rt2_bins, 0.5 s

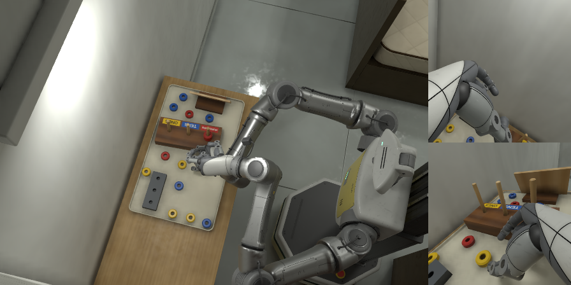R 716 69 837, 70 26 -67, 36 -93 1, 27, tips 14 21 134, 17 81 135, 7 47 80, -11 43 71. L 662 134 1190, 58 -58 -57, -71 -71 0, 27, tips 15 -21 123, 16 -81 124, 7 -47 80, -11 -43 71. Camera 484 616 2517, 10 -36 -93, -95 -32 2

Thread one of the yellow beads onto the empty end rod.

0 155 139 104 130 130 128 189 128 128 128 128 128 128 128 128 128 128 128 128 128 128 128 128 128 128 188 128 128 128 128 128 128 128 128 128 128 128 128
